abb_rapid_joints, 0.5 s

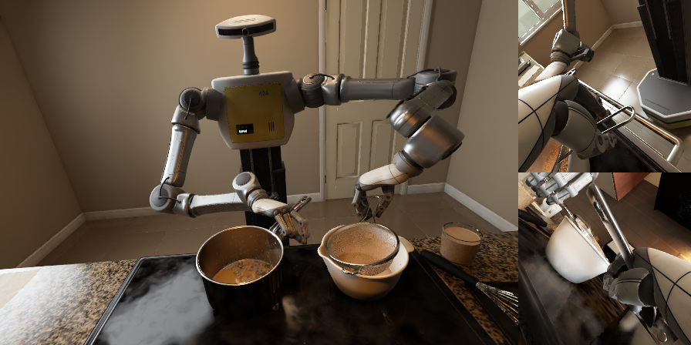R joints 32 22 -64 108 -28 -52 57, 601 76 48, 63 20 -75, 59 51 62, 0, tips 26 84 117, 26 95 125, 5 50 83, -13 49 91. L joints 63 72 -63 103 125 -77 -76, 545 296 97, -3 2 -100, 42 91 0, 4, tips 16 -38 134, 25 -59 136, 6 -56 135, -11 -64 131. Torso joints 785. Camera 1127 38 474, -92 -4 -38, 0 100 -10
T_ROB_R: MoveAbsJ [31.8,22.2,-64.1,108.2,-28.4,-52.1,56.6], vmax, fine, tool0;
T_ROB_R: g_MoveTo 0.0;
T_ROB_R: Set_thumb [25.6,84.3,117.0];
T_ROB_R: Set_index [25.5,95.1,124.7];
T_ROB_R: Set_middle [4.7,49.5,83.4];
T_ROB_R: Set_ring [-13.1,49.2,90.9];
T_ROB_L: MoveAbsJ [63.4,72.1,-62.9,102.9,124.9,-77.0,-75.9], vmax, fine, tool0;
T_ROB_L: g_MoveTo 3.8;
T_ROB_L: Set_thumb [16.4,-37.8,134.1];
T_ROB_L: Set_index [25.3,-59.0,135.6];
T_ROB_L: Set_middle [6.2,-56.5,134.5];
T_ROB_L: Set_ring [-11.5,-63.6,131.0];
Set_torso [784.9];

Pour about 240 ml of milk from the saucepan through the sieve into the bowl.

T_ROB_R: MoveAbsJ [31.8,22.2,-64.1,108.1,-28.6,-52.0,56.7], vmax, fine, tool0;
T_ROB_R: Set_thumb [26.0,85.9,115.1];
T_ROB_R: Set_index [24.7,88.4,130.7];
T_ROB_R: Set_middle [5.4,55.8,97.0];
T_ROB_R: Set_ring [-12.4,59.9,103.7];
T_ROB_L: g_MoveTo 0.0;
T_ROB_L: Set_thumb [14.5,-41.8,133.0];
T_ROB_L: Set_index [24.6,-55.4,134.5];
T_ROB_L: Set_middle [6.3,-56.4,134.5];
T_ROB_L: Set_ring [-11.5,-63.4,130.9];
